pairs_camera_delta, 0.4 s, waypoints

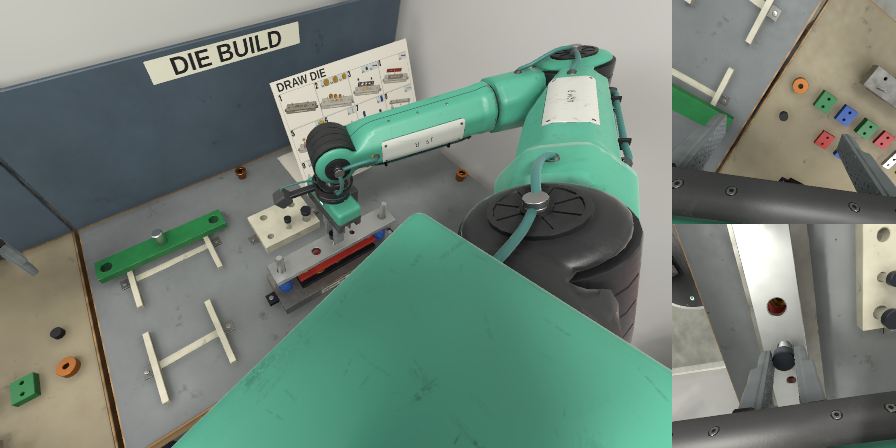R -4 17 677, 1 61 79, -54 -66 52, 21. L -495 104 462, 0 60 80, -57 66 -50, 110. Base. Head -47 53. Camera 686, 0 -60 -80

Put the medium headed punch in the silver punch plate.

R: position x=+0 y=+6 z=+7 rotation rx=-0.1 ry=-0.1 rz=+0.1 grip=-21 | L: position x=+0 y=+0 z=+0 | base forward=+0 left=+0 turn_left=+0.0 | head pan=+0.2 tilt=-0.1
